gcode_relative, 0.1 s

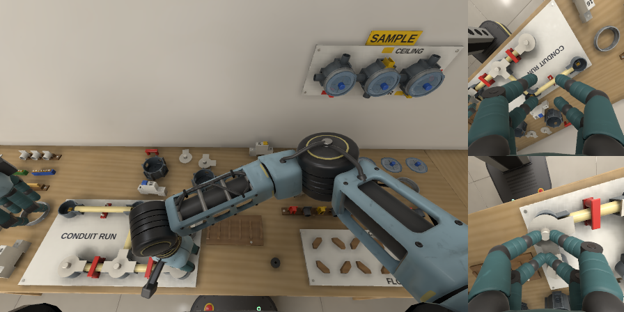R 235 135 927, 0 0 -100, 27 96 0, 7, tips 18 -12 130, 19 11 131, -19 4 130, -19 -6 130. L 301 438 1073, 0 0 -100, 64 77 0, 23, tips 18 20 131, 19 -19 131, -19 -19 131, -19 20 131. Base. Head 0 52. Camera 127 3 1476, 61 0 -79, 0 -100 0

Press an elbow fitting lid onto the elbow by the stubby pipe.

T1 G91 G1 X-0.1 Y-0.4 Z-3.1 A0.0 B0.0 C0.0 S0.0
T2 G91 G1 X0.0 Y0.0 Z0.0 A0.0 B0.0 C0.0 S22.3
